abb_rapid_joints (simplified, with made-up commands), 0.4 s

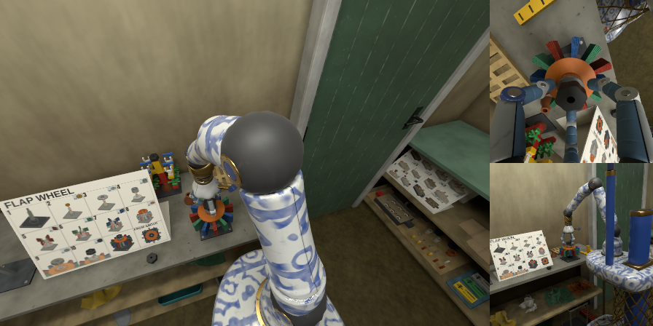R joints -33 15 -13 119 5 45 -108, 416 138 145, 1 1 -100, -56 83 0, 57, tips 0 -36 147, 32 18 147, -32 18 147. Torso joints 581. Base. Camera 17 127 747, 67 -21 -72, -30 -96 0
MoveAbsJ [-32.5,15.4,-12.9,119.4,5.2,45.2,-107.7], v10, fine, tool0;
g_MoveTo 57.0;
Set_thumb [0.0,-36.4,146.5];
Set_index [31.7,18.4,146.7];
Set_middle [-31.7,18.0,146.8];
Set_torso [581.1];
Set_base [0.0,0.0,0.0];

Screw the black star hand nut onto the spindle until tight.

MoveAbsJ [-23.8,15.1,-3.0,119.3,1.4,45.1,-153.8], v100, fine, tool0;
g_MoveTo 49.0;
Set_thumb [0.0,-30.9,146.5];
Set_index [26.7,15.4,146.7];
Set_middle [-26.2,15.5,146.8];
Set_base [-0.2,-0.2,0.0];
